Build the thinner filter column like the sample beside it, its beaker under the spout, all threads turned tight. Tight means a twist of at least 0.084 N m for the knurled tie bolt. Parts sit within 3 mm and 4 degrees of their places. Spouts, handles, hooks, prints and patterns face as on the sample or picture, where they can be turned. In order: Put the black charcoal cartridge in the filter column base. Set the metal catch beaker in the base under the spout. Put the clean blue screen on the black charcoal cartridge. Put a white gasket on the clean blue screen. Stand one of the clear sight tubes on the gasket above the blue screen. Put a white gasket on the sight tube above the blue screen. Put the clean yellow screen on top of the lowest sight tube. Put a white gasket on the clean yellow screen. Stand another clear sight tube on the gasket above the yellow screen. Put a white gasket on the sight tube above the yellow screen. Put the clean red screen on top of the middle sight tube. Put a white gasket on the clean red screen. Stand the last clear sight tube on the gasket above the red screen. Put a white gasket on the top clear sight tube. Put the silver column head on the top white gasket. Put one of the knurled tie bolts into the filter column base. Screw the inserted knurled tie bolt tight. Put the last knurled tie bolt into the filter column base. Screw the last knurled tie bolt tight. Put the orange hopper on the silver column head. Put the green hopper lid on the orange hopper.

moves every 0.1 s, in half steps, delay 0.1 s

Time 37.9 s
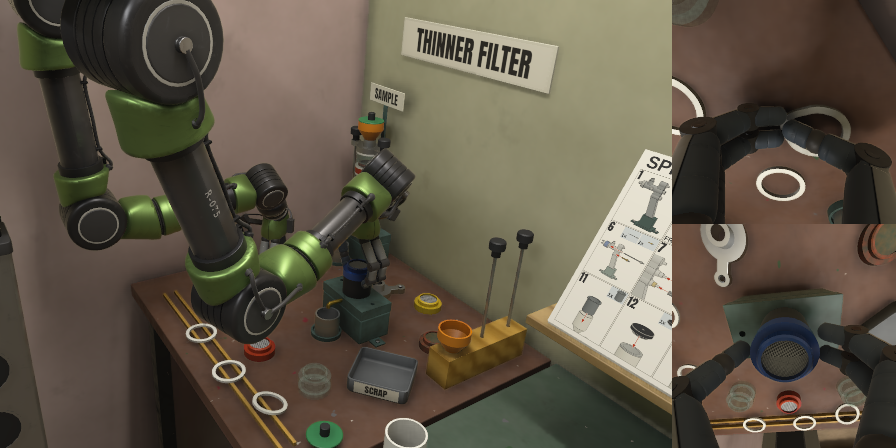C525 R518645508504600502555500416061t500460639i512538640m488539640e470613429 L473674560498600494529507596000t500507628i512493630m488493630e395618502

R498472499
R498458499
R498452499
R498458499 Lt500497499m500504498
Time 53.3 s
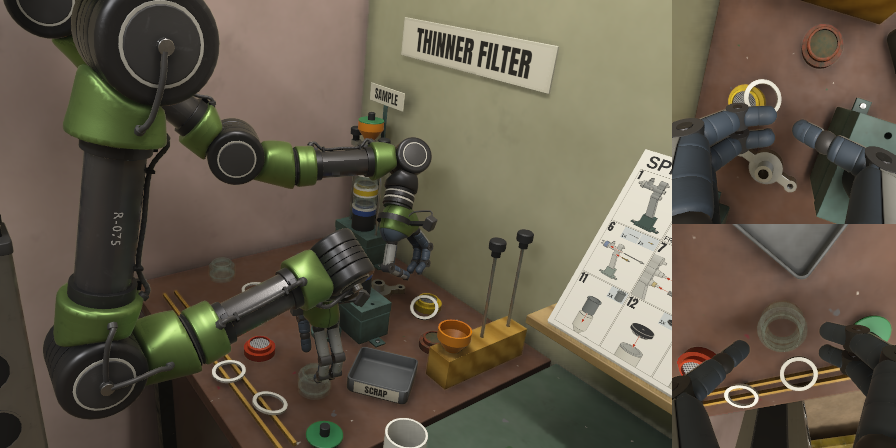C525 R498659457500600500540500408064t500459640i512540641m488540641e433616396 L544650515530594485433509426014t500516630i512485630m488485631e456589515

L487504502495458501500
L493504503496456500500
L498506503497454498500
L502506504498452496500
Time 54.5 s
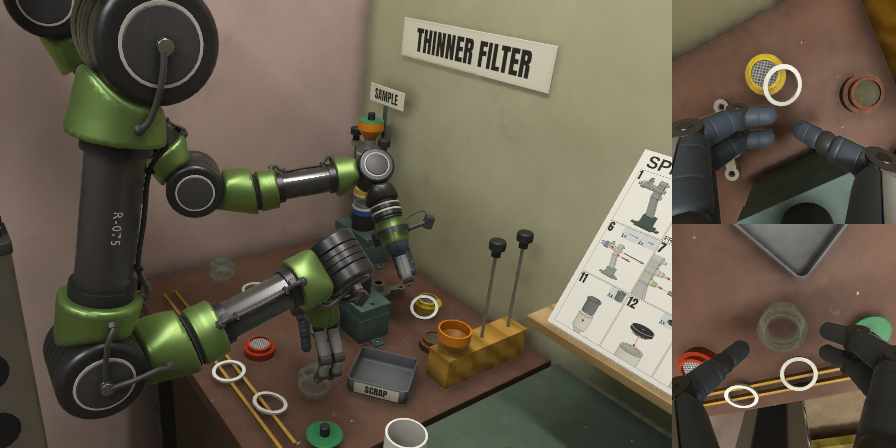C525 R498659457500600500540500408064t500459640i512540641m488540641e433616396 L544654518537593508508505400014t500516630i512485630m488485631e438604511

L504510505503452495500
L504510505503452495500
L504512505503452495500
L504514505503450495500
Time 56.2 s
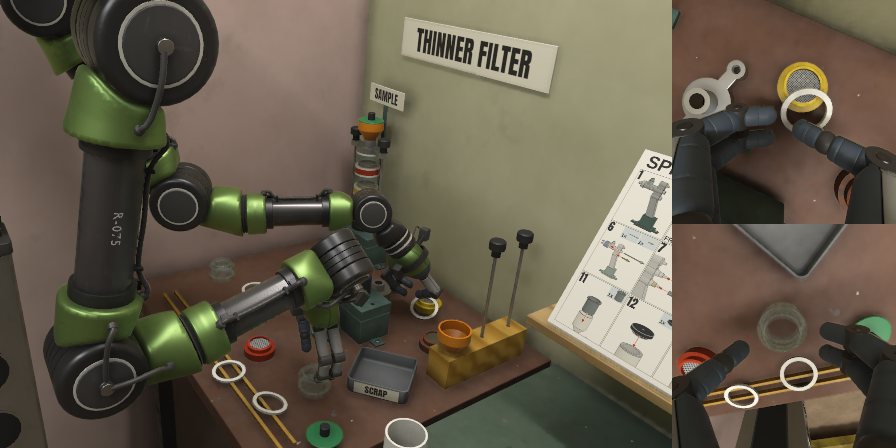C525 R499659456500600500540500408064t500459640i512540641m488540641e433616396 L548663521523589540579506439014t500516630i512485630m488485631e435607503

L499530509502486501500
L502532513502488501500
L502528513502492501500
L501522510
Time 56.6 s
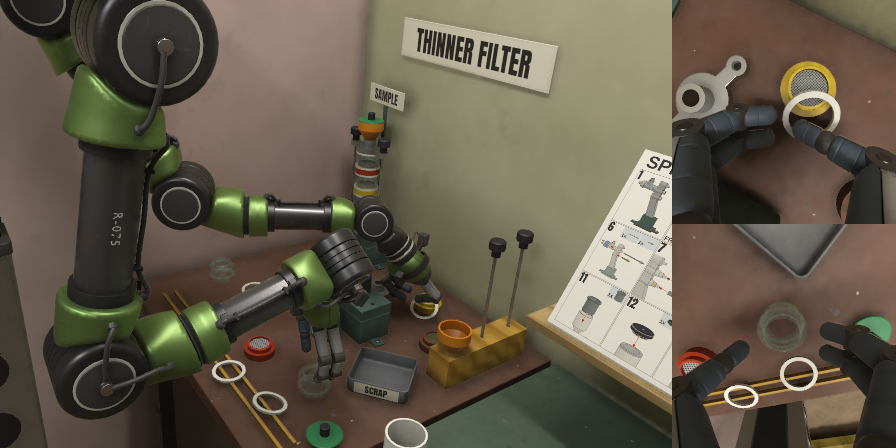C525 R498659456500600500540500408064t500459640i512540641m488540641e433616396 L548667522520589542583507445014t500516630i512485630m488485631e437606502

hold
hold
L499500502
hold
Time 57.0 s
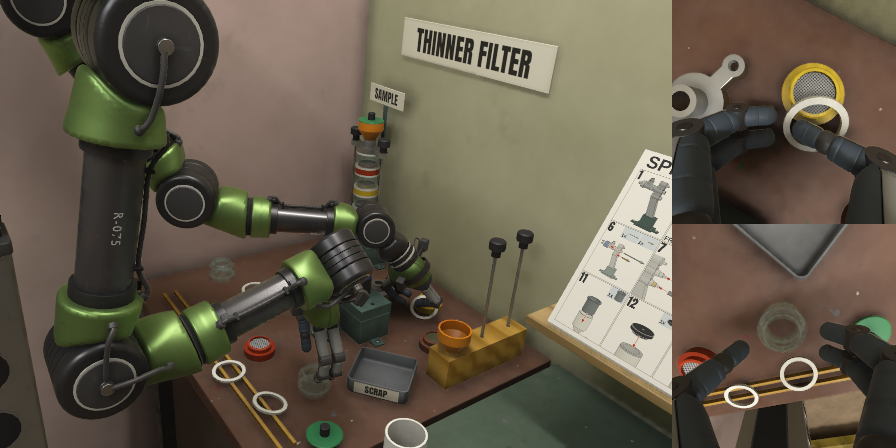C525 R498659456500600500540500408064t500459640i512540641m488540641e433616396 L548670523519588543584508446014t500516630i512485630m488485631e438605503

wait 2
Lt500495500i500505500m500505500
hold
Lt500495500i500505500m500505500
Lt500495500i500505500m500505500
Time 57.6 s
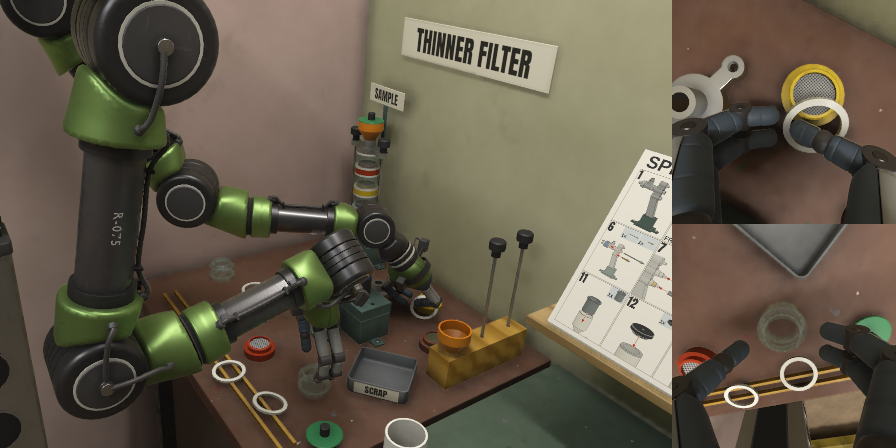C525 R498659456500600500540500408064t500459640i512540641m488540641e433616396 L549670524519588543584508446007t500513630i512488631m488488631e438605503

Lt500495500i500505500m500505500
Lt500495500i500505500m500505500
Lt500498498i500501499m500502499
Lt500497497i500503498m500503498
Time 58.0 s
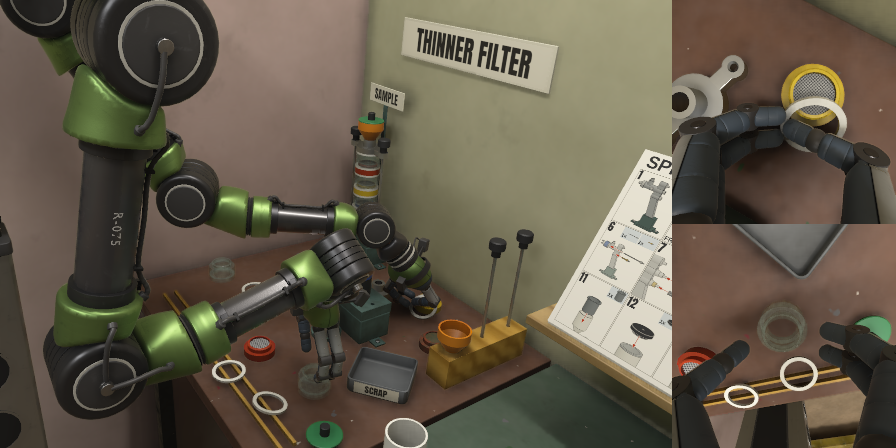C525 R498659456500600500540500408064t500459640i512540641m488540641e433616396 L549670524519588543584508446000t500507630i512493631m488493632e438605503

Lt500494496i500505497m500505497
hold
L497494498t500495498i500505498m500502499
L496488495t500497499i500504499
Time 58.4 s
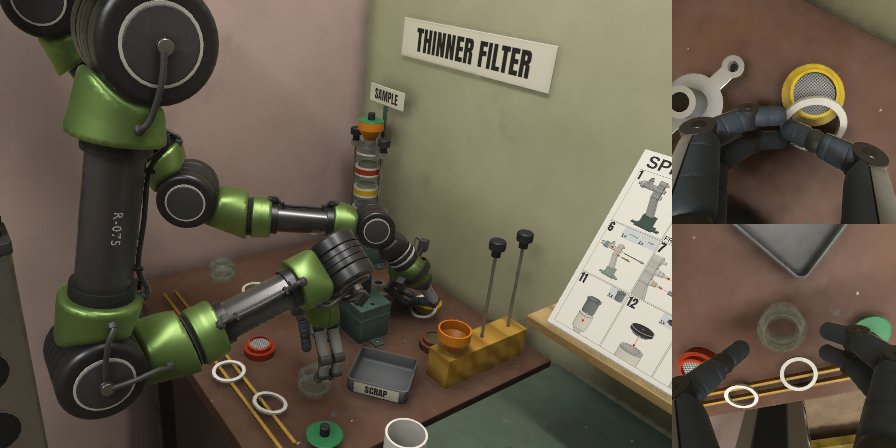C525 R499659456500600500540500408064t500459640i512540641m488540641e433616396 L549670524519588543584508446000t500506629i512493631m488497629e438605503

L494480494t500498499i500503499m500499500
L494472494
L496468495i500503498
L496468495m500501500
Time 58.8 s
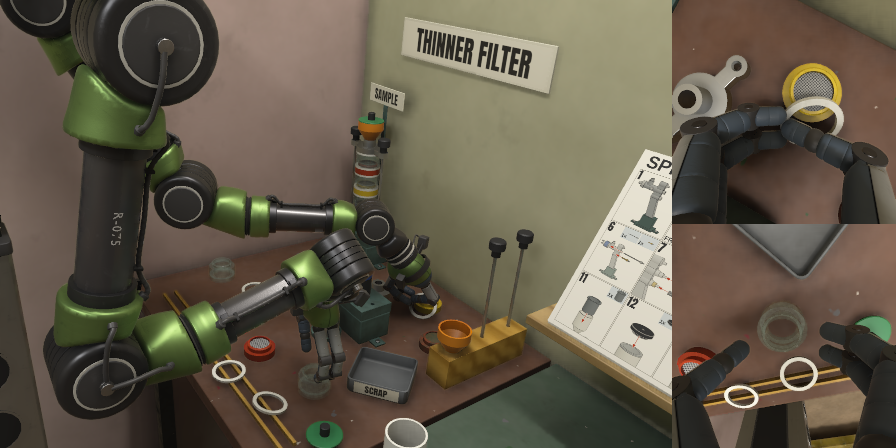C525 R499659456500600500540500408064t500459640i512540641m488540641e433616396 L548668523519588543584508446000t500506630i512493631m488496630e437605502

L497474498
L497484498
hold
L498496499
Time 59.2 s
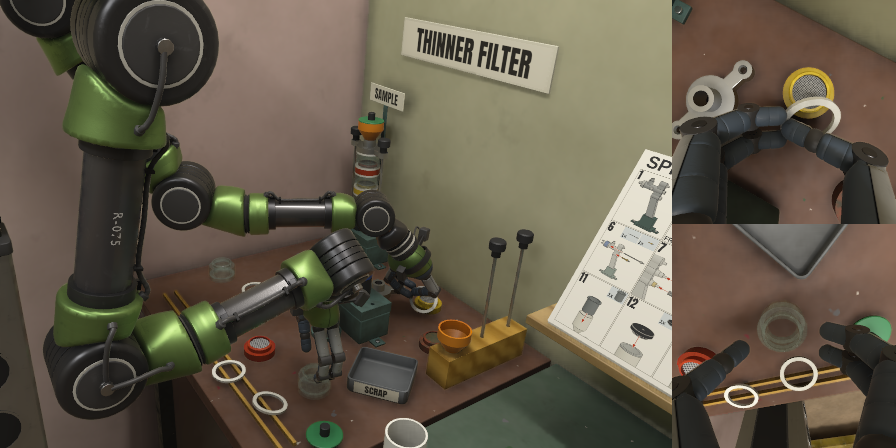C525 R498659456500600500540500408064t500459640i512540641m488540641e433616396 L548663522519588543584508446000t500506630i512494631m488496630e436606502

hold
hold
hold
R497484501 L497490501
R497474501501502498500 L497480501
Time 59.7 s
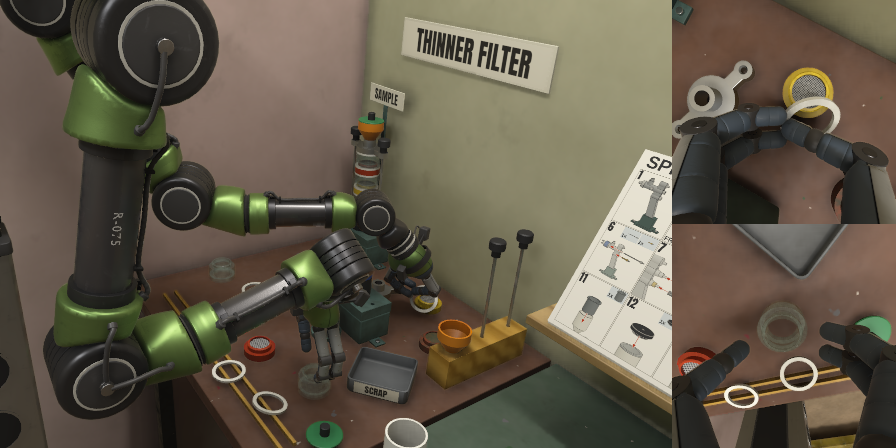C525 R498659456500600500540500408064t500459640i512540641m488540641e433616396 L548663522519588543584508446000t500506630i512494631m488496630e436606502

R498486503 L491462499497500501500
R498508503 L483444497493500503500
R496518502 L464426490485500505500
L445412483478502510500
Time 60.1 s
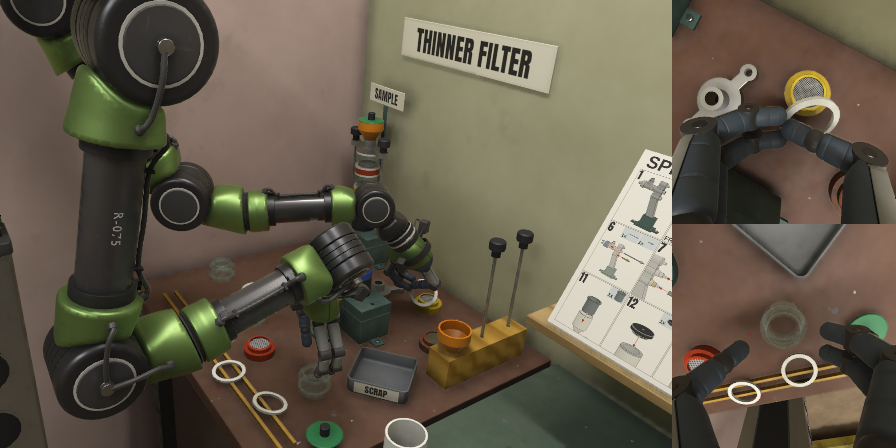C525 R499657457500600500539500408064t500459640i512540641m488540641e433616395 L547658522519589542584508446000t500506630i512494631m488496630e435606502

L427408477471504513500t500497498
L417408475467504515500t500496498i500503498m500501499
L408416475465504516500i500504498m500502499
L400426472464504518500t500495497
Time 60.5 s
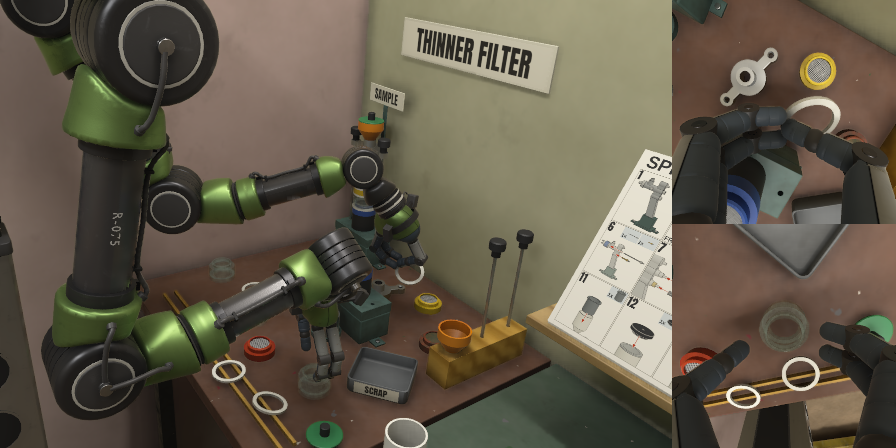C525 R498659457500600500539500408064t500459640i512540641m488540641e432616395 L537644519514595528583504444000t500506630i512493631m488496630e431609503

L394444474465504519500i500505498
L398462476468504518500i500505497m500502498
L415484482475504515500
L438502486482502510500t500494496
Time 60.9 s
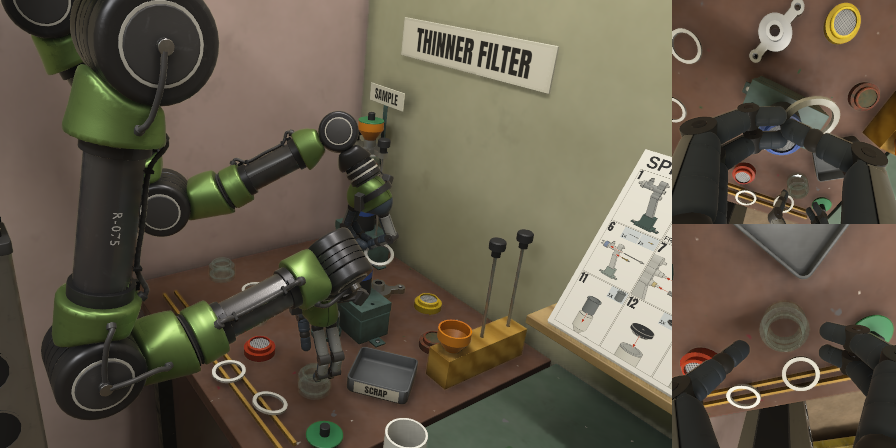C525 R498659457500600500539500408064t500459640i512540641m488540641e432616395 L520633514505600508581501441000t500506630i512493631m488497630e425611505

L465506493489500507500m500502499
L483506497t500496498i500504499m500501500
Lt500497498i500503499m500500501
hold
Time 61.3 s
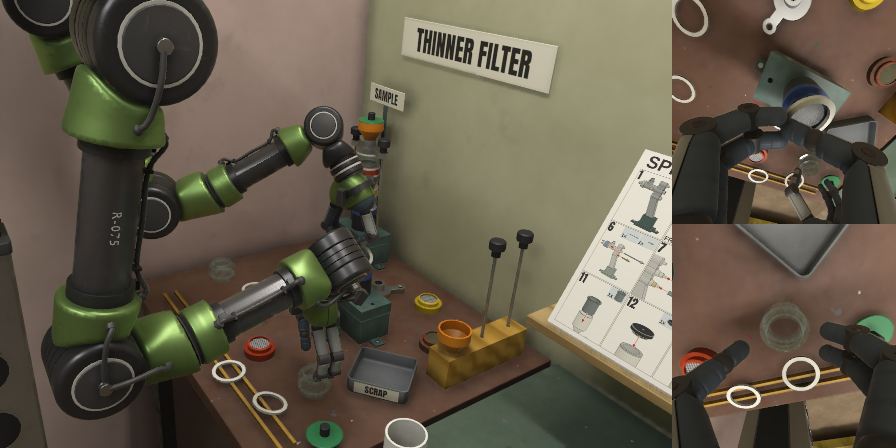C525 R498659457500600500539500408064t500459640i512540641m488540641e433616395 L512634512500600500581500441000t500506630i512494630m488497629e421613506

hold
hold
R500510500 L501502498488500500500
R500524500 L504506498475498499500
R500542500 L505510499466496498500
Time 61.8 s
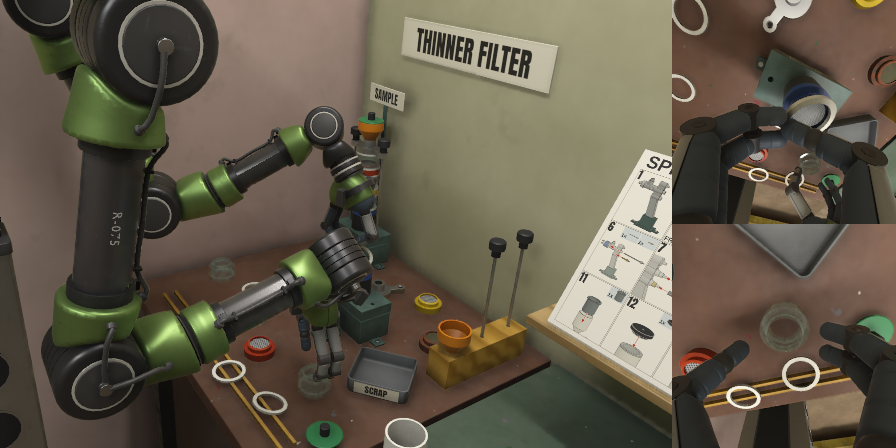C525 R498659457500600500539500408064t500459640i512540641m488540641e433616395 L512634512500600498580499441000t500506630i512494631m488496630e421613506

R500550500 L504512500463496499500
R498546499 L503514499471496499500
R498536499 L500518500478496498500
R498522499 L497520501
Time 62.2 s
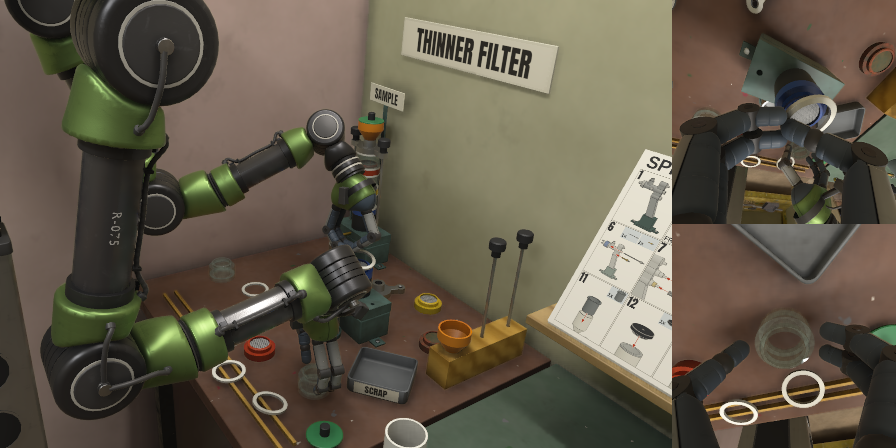C525 R499667457500600500539500408064t500459640i512540641m488540641e432615395 L513636512500598479582488444000t500506630i512494631m488496630e421612509

L496518500
L496512500
hold
hold
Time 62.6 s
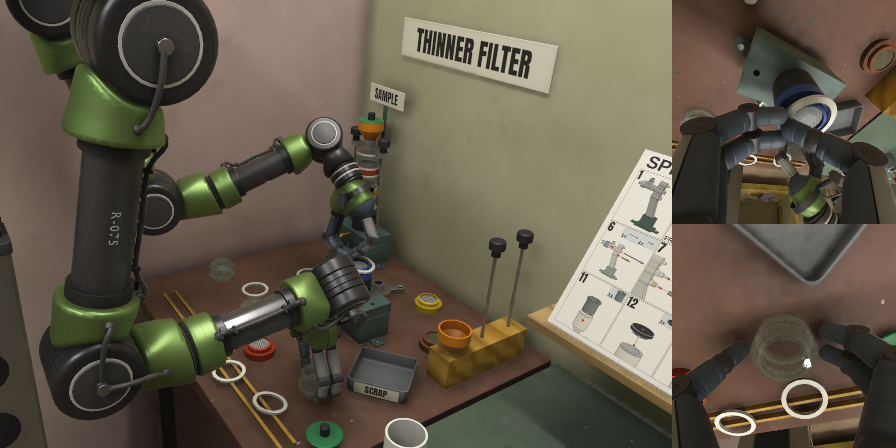C525 R499669457500600500539500408064t500459640i512540641m488540641e432615395 L513639511501597474582485445000t500506630i512494631m488496630e420613509

Rt500504494i500495494m500495494 Li500502499
Rt500505493i500495493m500495493 Lt500499500i500501500
Rt500505493i500495493m500495493 Lt500501500i500499500m500499500
Rt500505494i500496494m500496494 Lt500503500i500498500m500498500
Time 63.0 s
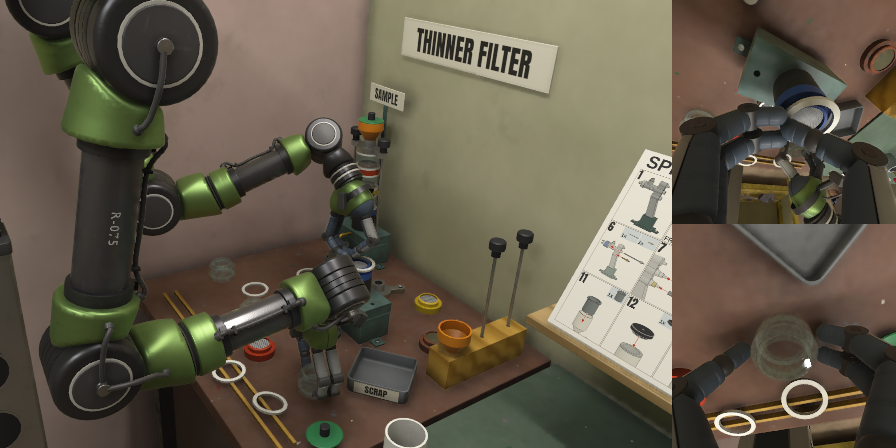C525 R499669457500600500539500408056t500463636i512535636m488535636e432615395 L513639512501597474582484445000t500506630i512493631m488496630e420613509

Rt500505496i500495496m500495496 Lt500504500i500496500m500496500
Rt500501500i500499500m500501500 Lt500505500i500495500m500495500
Rt500502501i500499501m500499501 Lt500508500i500493500m500491500
Rt500505499i500497500m500497500 Li500495500
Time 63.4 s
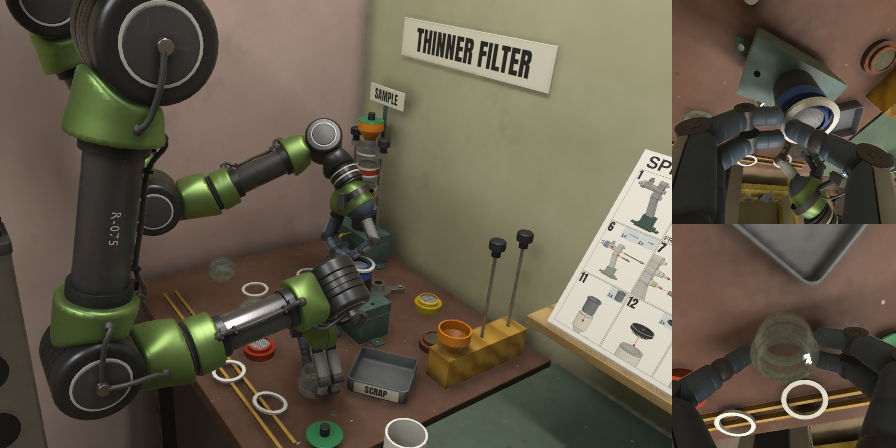C525 R499670457500600500539500408050t500465631i512533631m488533632e432615395 L513639512501597474582485445002t500510630i512490631m488493630e419613509

Rt500507498i500495499m500495499 Lt500504500
hold
hold
L498488499m500499500
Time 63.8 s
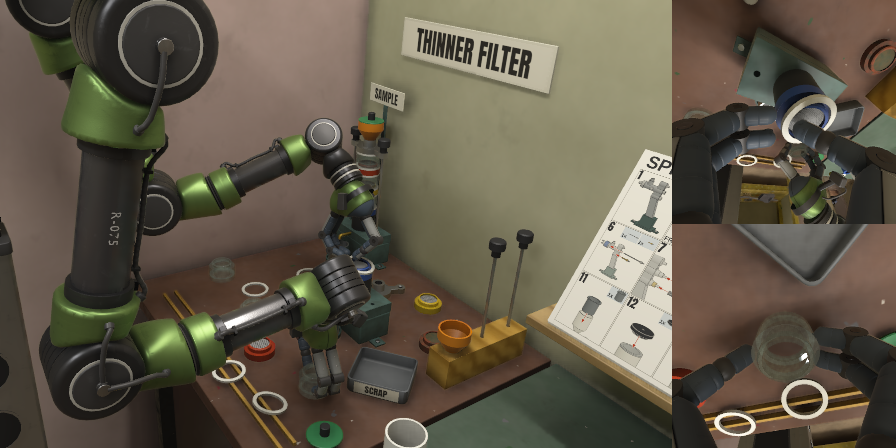C525 R499669457500600500539500408049t500467631i512533632m488533632e432615395 L513639512501597474582485445014t500516630i512485631m488486630e419613509

L498476499
Ri500495498 L500468500
L497468501
L497478501
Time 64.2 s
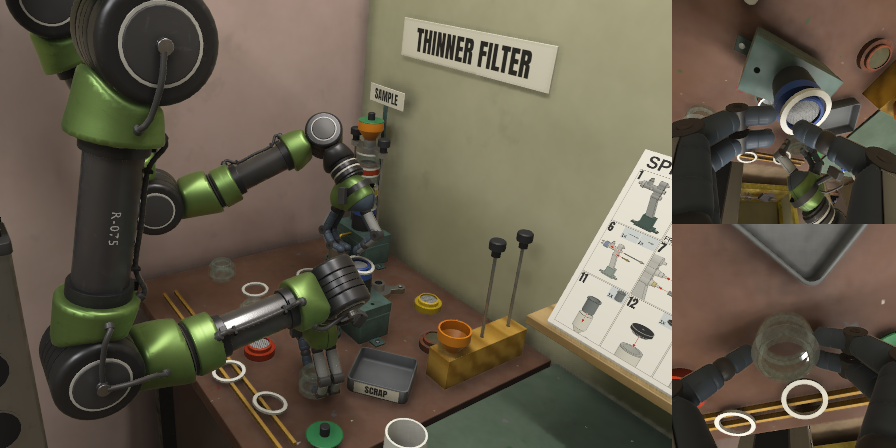C525 R499669457500600500539500408049t500467631i512533632m488533632e432615395 L513636512501597474582485445014t500516630i512485631m488485630e420612509

hold
L498496499
hold
hold
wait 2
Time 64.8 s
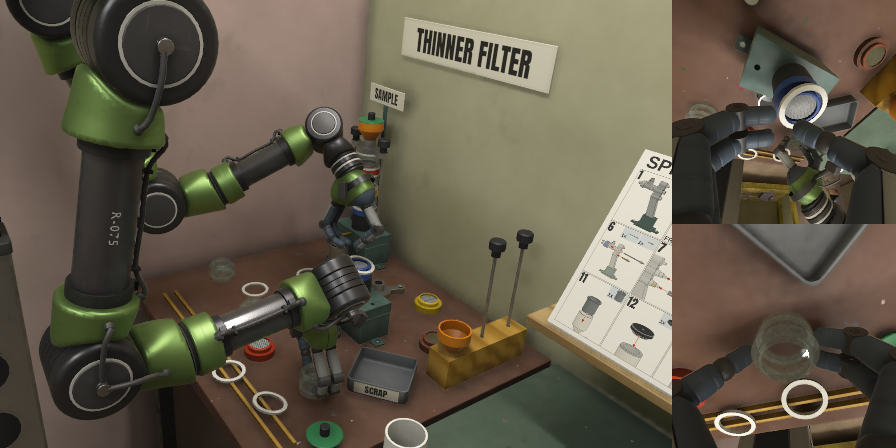C525 R499669457500600500539500408049t500467631i512533632m488533632e432615395 L513634512501597474582485445014t500516630i512485631m488485630e421612509

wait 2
L496512495510500495500
L491524492521498489500
L489534491528496484500
L491532492529494483500
L492522498522496487500
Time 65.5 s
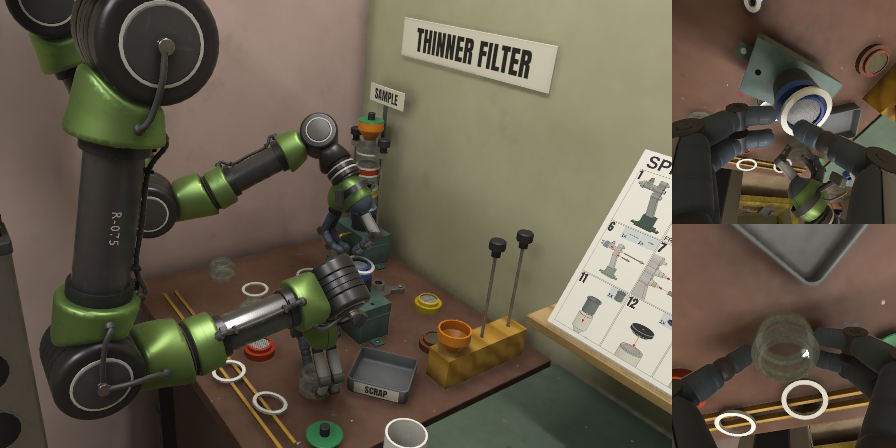C525 R499670457500600500539500408049t500467631i512533632m488533632e432615395 L513637511506598483582486445014t500516630i512485631m488485630e417614507

L490512501
L490504505
L490500505
hold
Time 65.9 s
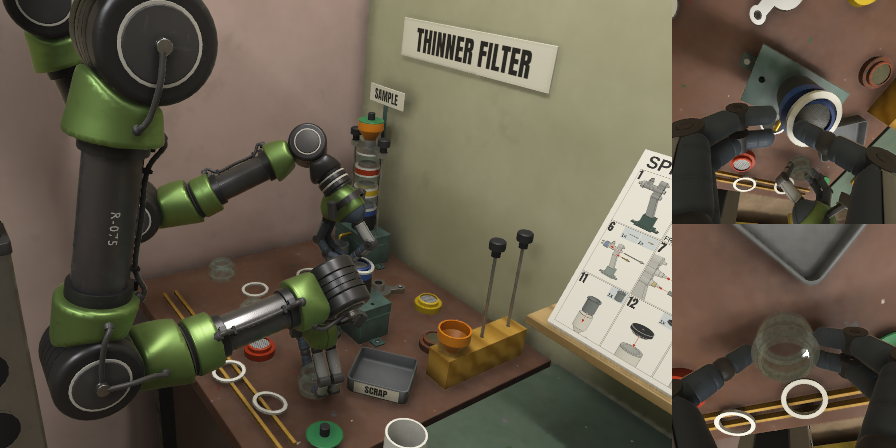C525 R499669457500600500539500408049t500467631i512533632m488533632e432615395 L511640511511599492582486445014t500516630i512485631m488485630e411615505

L495496501
L496488500
L496476500
L497470501
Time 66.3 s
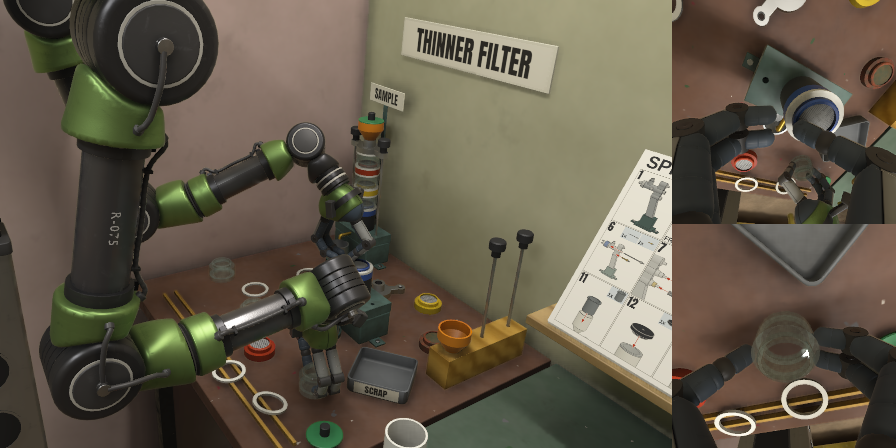C525 R499669457500600500539500408049t500467631i512533632m488533632e432615395 L511640512512599492582486445014t500516630i512485631m488485630e411616505

L497470501
L498478499
hold
hold
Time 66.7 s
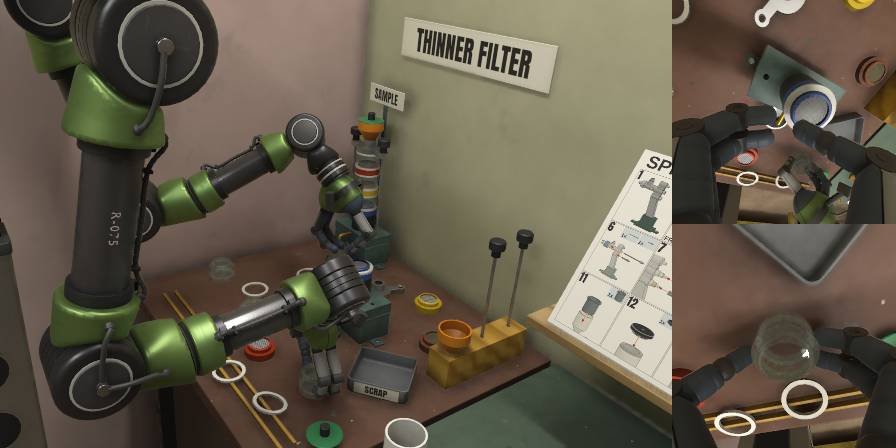C525 R499669457500600500539500408049t500467631i512533632m488533632e432615395 L510636512512599492582486445014t500516630i512485631m488485630e412615505

hold
hold
R497486501 L494492510500498500500
R499470502 L487490522502494501500
R503446514 L472500546502488504500
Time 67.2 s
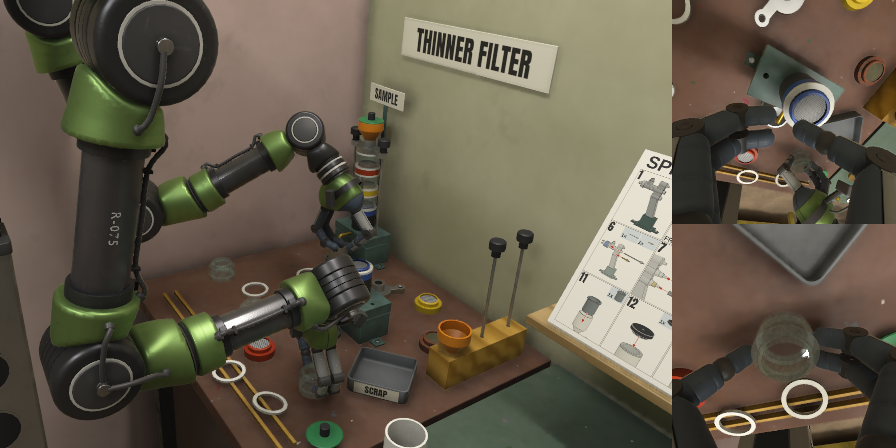C525 R499669457500600500539500408049t500467631i512533632m488533632e432615395 L510635512511599492582486445014t500516630i512485631m488485630e412615505

R509426528 L459520569503482507500
R516412554 L448536590503476507500
R524408573 L441548602505474508500
R531408589 L438556607505472508500
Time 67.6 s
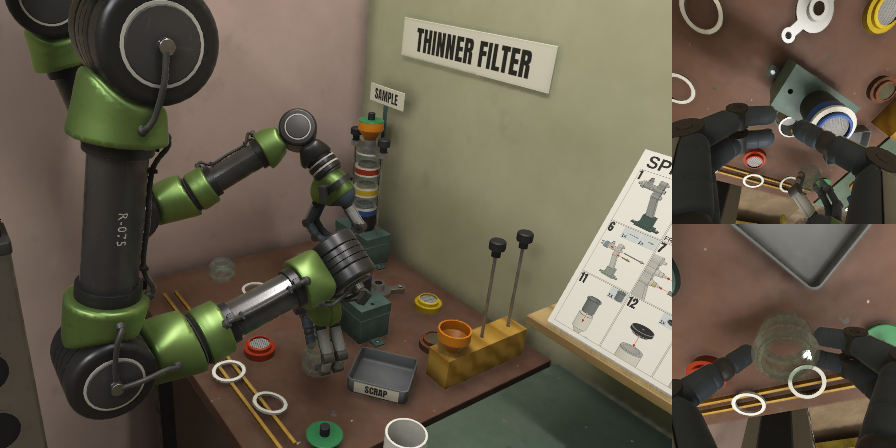C525 R500659461501600500539500408049t500467631i512533632m488533632e436616397 L505637522509599495587489453014t500516630i512485631m488485630e409616506

R534412595 L439562608504472509500
R533416600 L441570602504474509500
R534420602 L444576597504476509500
R535426608502500501500 L448586586504478509500
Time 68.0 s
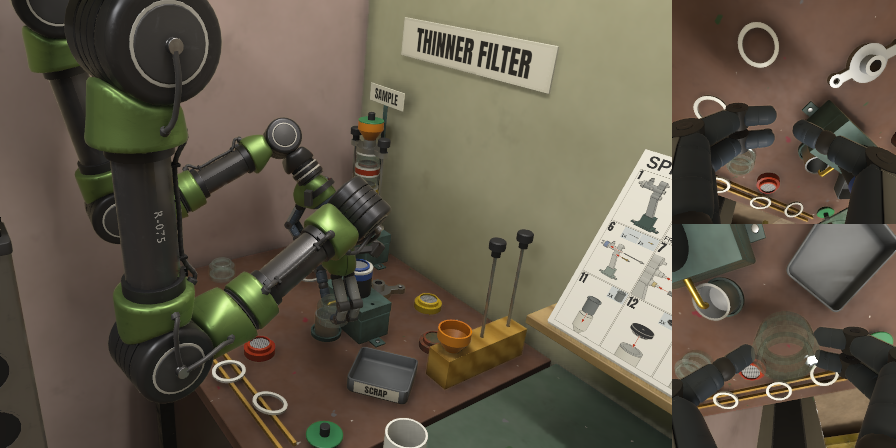C525 R506644477501600500539500408049t500467631i512533632m488533632e451618407 L495647540505600497594494467014t500516630i512485631m488485630e404617507

R538436612i500495499m500495498 L455590575505480508500
R538450612 L468580553504486505500
R537466609 L480564533502490504500
R529484588 L489540514
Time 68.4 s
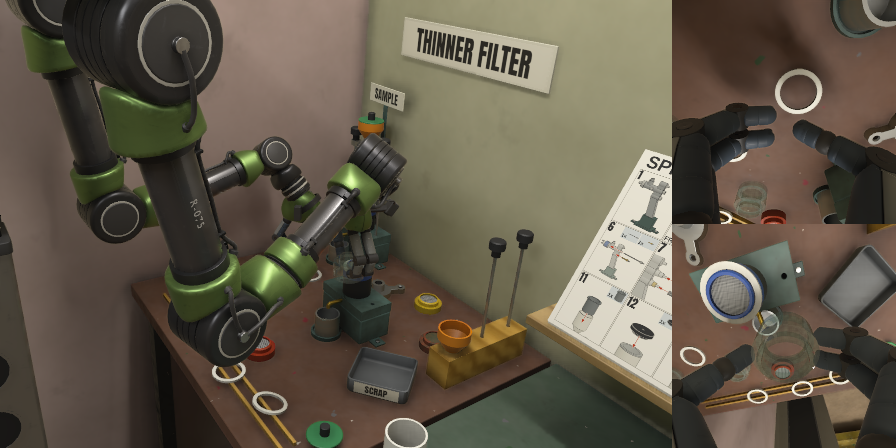C525 R513633495500600500539500408048t500467631i512533632m488532632e466615423 L488662554501600499598499478014t500516630i512485631m488485630e401617507

R520500563
R511504532
R505502515
R501500503
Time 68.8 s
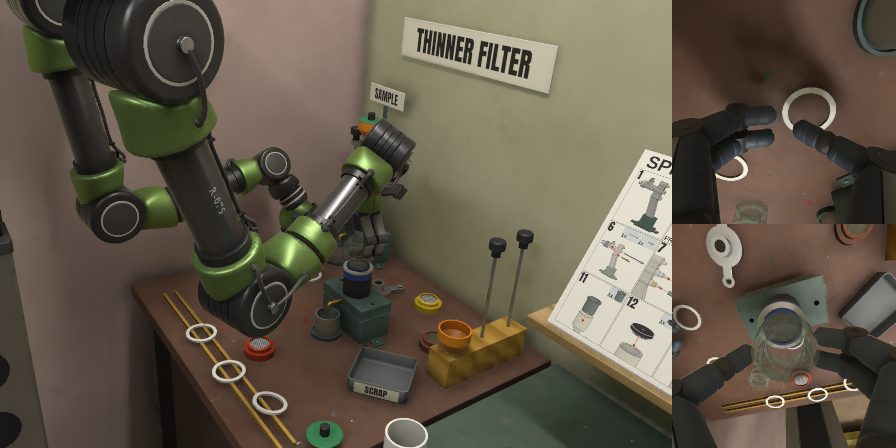C525 R517632508500600500539500408048t500467631i512533632m488532632e472612432 L486667556500600500598500480014t500516630i512485631m488485630e401617507

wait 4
L501498498
hold
hold
hold
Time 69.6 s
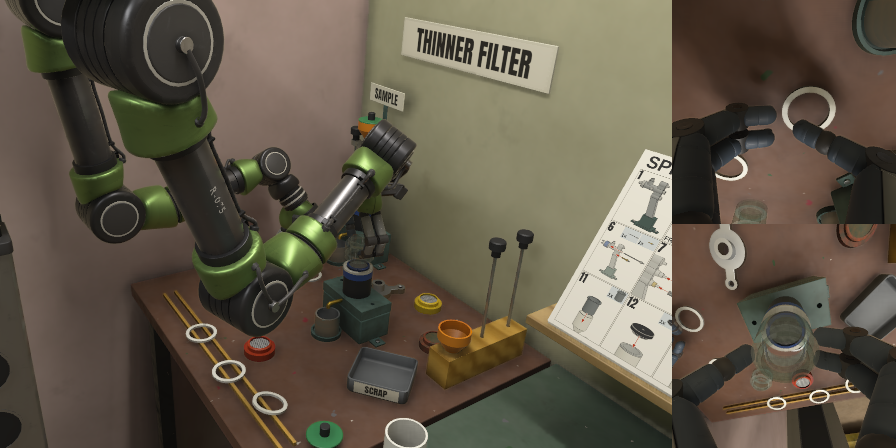C525 R517632508500600500539500408048t500467631i512533632m488532632e473612432 L487667556500600500598500480014t500516630i512485631m488485630e401617507

R497510498 L498508499501500503500
R495522497 L498520499502500508500
R495528497 L498530499503500511500
R497526498 L498534499503500511500
R498516499 L498530499
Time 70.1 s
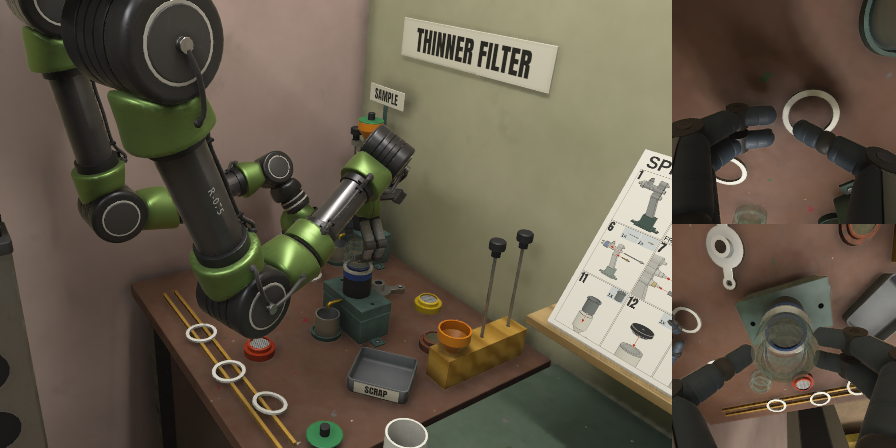C525 R517635508500600500539500408048t500467631i512533632m488532632e472612431 L487670556496600501598504480014t500516630i512485631m488485630e402617508

R498508499 L498524499
hold
hold
hold
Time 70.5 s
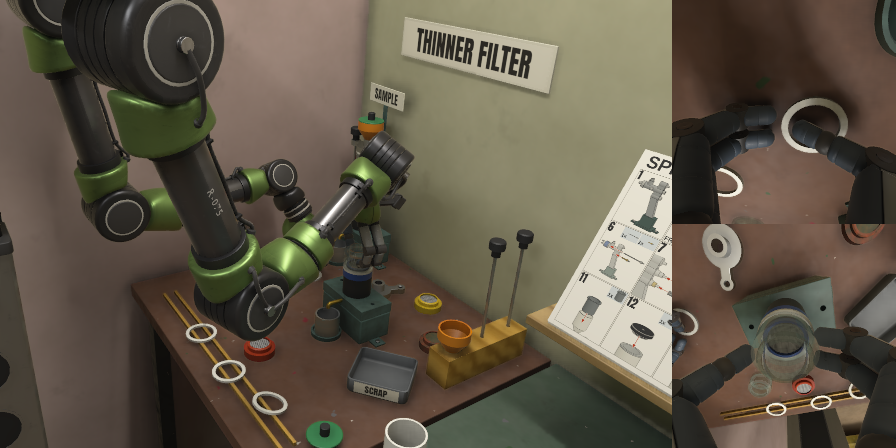C525 R517637508500600500539500408048t500467631i512533632m488532632e471613431 L487674556493600501598507480014t500516629i512485631m488485630e403617508

Rt500504499i500497500m500497500 Lt500497501i500504500m500504500
Rt500501500i500499500m500499500 Lt500496501i500505500m500505500
Rt500499501i500501501m500501501 Lt500496501i500505500m500505500
Rt500498503i500502503m500502503 Lt500496501i500505500m500505500
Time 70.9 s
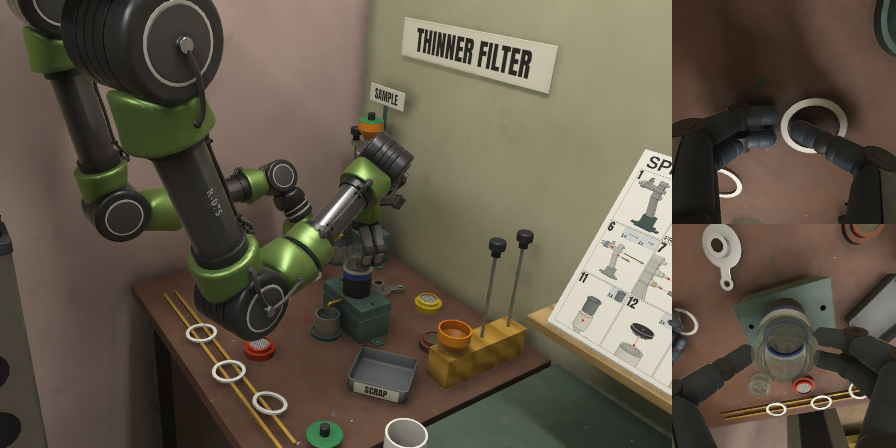C525 R517637508500600500539500408050t500466631i512533632m488533632e471613431 L487674556493600501598507480007t500512629i512489631m488488631e403617508

Rt500497505i500503505m500503505 Lt500496501i500505500m500505500
Rt500496507i500504507m500504507 L497502498t500496501i500505500m500505500
Rm500504505 Lt500499500i500501499m500501500
Rt500498502i500502503 Lt500498499i500502499m500502499
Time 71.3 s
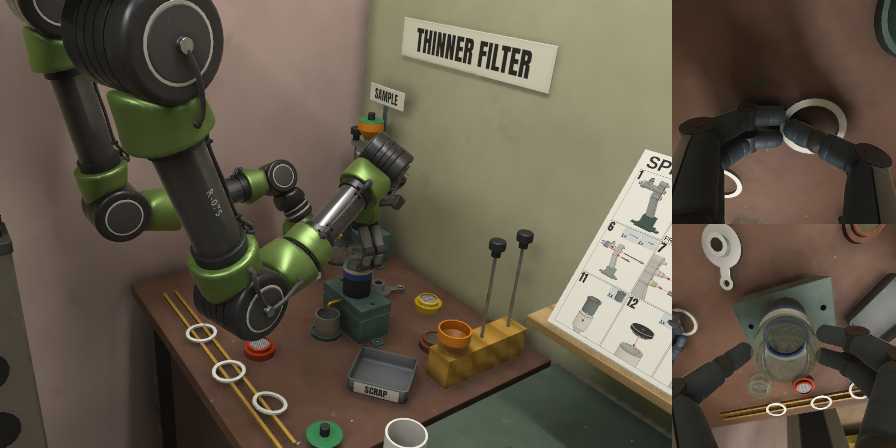C525 R517637508500600500539500408057t500463637i512537637m488536637e471613430 L487674556493600501598507480000t500508629i512493631m488493631e403617508

Rt500499500m500501501 Lt500496497i500504497m500503497
Rt500499500 Lt500495497i500505497m500504497
R498496499
R498480499
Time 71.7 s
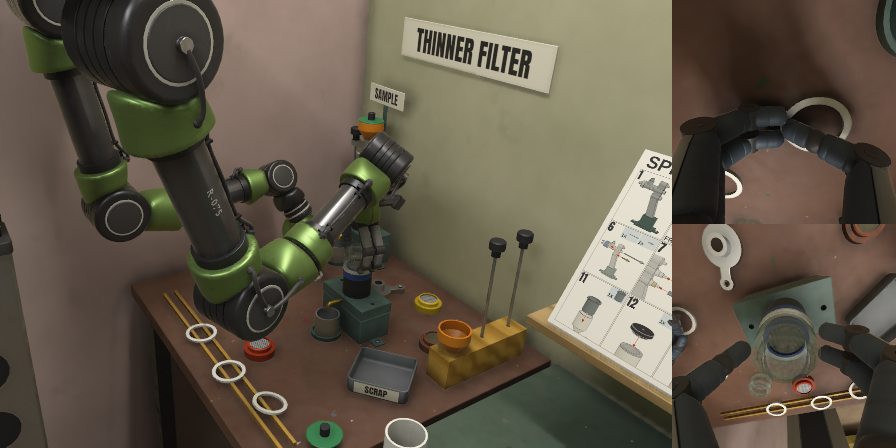C525 R517637508500600500539500408061t500461639i512539640m488539640e471613430 L487674556493600501598507480000t500507628i512494630m488494630e403617508

R498460499
R499448497
R499448497
R499462497
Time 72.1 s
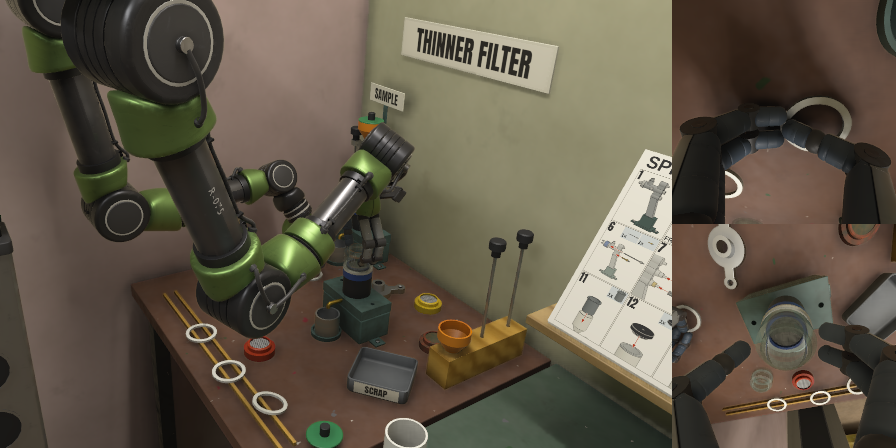C525 R517632508500600501539500408062t500460639i512539640m488539640e472612432 L487674556493600501598507480000t500507628i512494630m488494630e403617508

hold
hold
hold
hold
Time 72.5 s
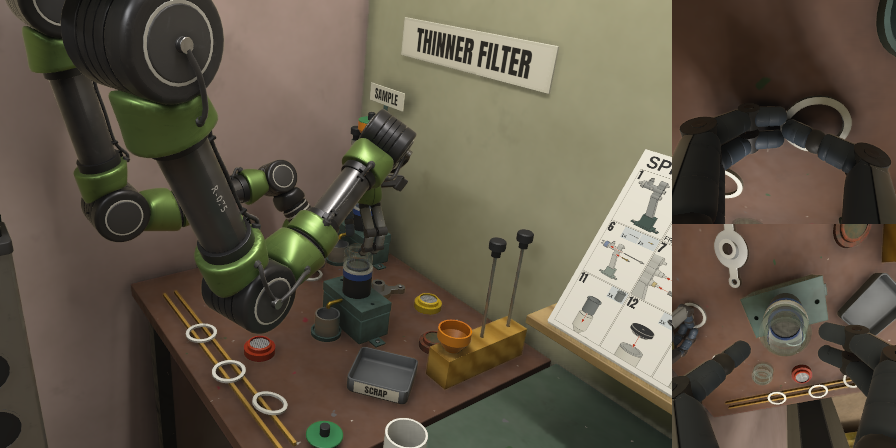C525 R517628508500600501539500408062t500460639i512539640m488539640e473611433 L487674556493600501598507480000t500507628i512494630m488494630e403617508

R506492501500502500500t500500499i500499499m500499499 L498492499
R520488505500506500500 L499480497t500496498m500504498
R546500513500512500500 L501458494i500504498
R569520521500520500500 L506436487500502500500
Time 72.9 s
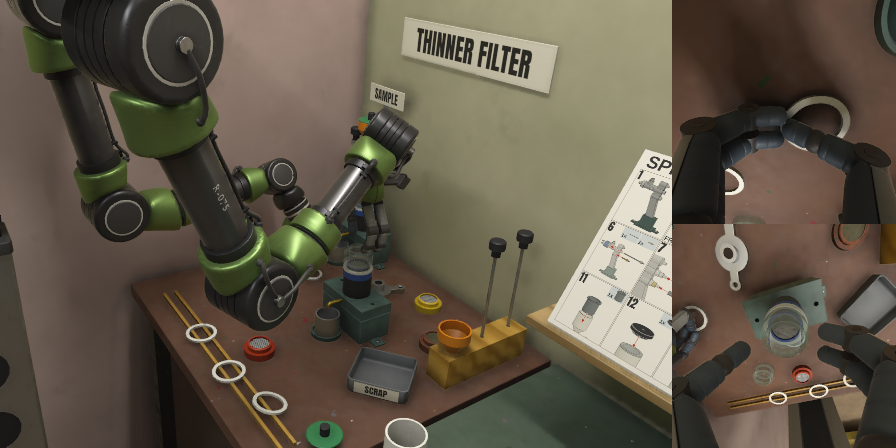C525 R519627509500600500538500407061t500460638i512538639m488538639e474611434 L486672556493600501598507480000t500507629i512494631m488494630e403617508

R587542529500526500500 L512414472499504497500
R597558537501530498500 L521398457499506497500
R598568543501530498500 L528392442499508497500m500503498
R596576546501530498500 L533390434499508497500
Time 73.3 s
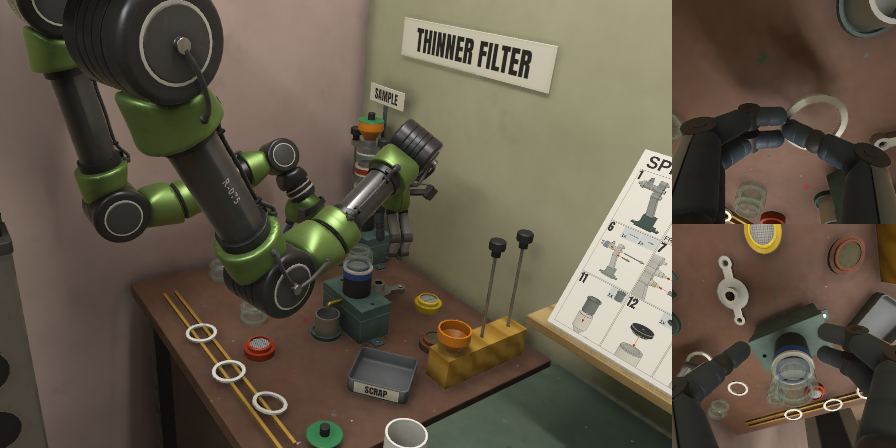C525 R535635515500600500522500402061t500460638i512538639m488538639e482607439 L490656550495600501597505477000t500507629i512494631m488494630e404617508

R593582547501530498500 L536392428499508497500
R587586545501530498500 L538392425498508496500
R580590541501526498500 L540396422498510496500
R569588537501524498500 L542402418498510496500
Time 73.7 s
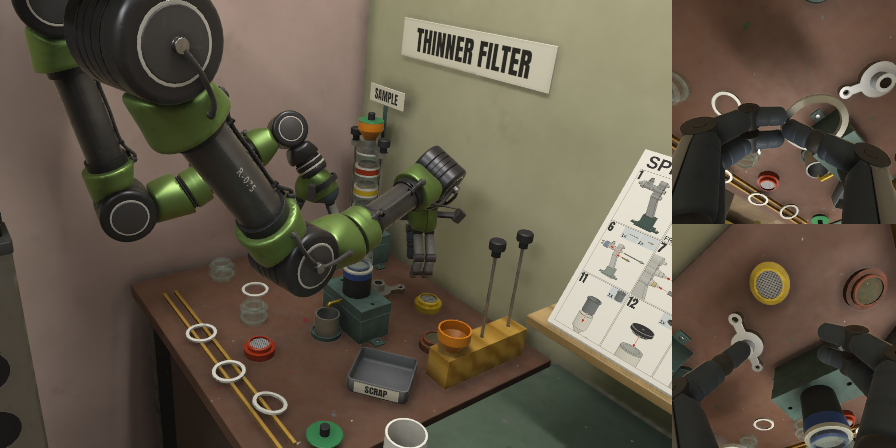C525 R549648522499600500507500400061t500460638i512538639m488538639e488602443 L495640539497600501596504473000t500507629i512494631m488494630e407616508

R550578525502516497500 L546412411498510496500
R528562515502510497500 L551426404498510496500
R510538506 L555446400498510496500
R502518501 L555466400499510497500
